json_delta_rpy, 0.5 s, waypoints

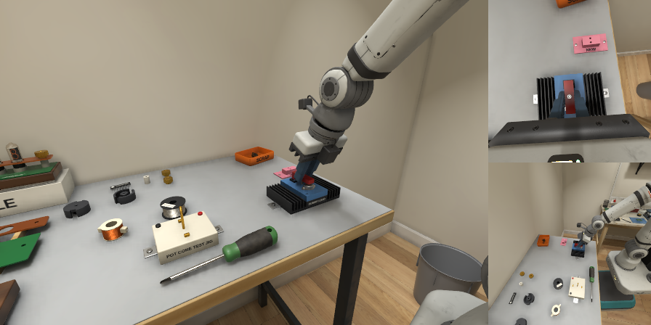R 446 -79 880, 41 -8 -91, -20 -98 -1, 17. Base. Camera 128 344 1107, 74 -57 -35, -62 -78 -3

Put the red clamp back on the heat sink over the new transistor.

{"arm": {"position": {"x": -0.1, "y": 0.1, "z": -3.9}, "grip": 0.00}}
